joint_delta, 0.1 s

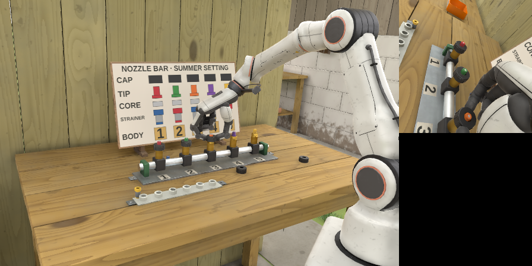R joints 34 23 92 23 71 -113, 622 -209 91, 1 2 -100, 78 63 2, 14, tips 24 40 154, 25 90 156, 9 61 97, -14 57 87, -30 57 78. Torso joints 426. Base. Camera 77 825 467, 48 -83 -29, -86 -51 5

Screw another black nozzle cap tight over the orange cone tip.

R482418614571294716486t501508498i501493498m500500496r500501496l500501497 B500500500
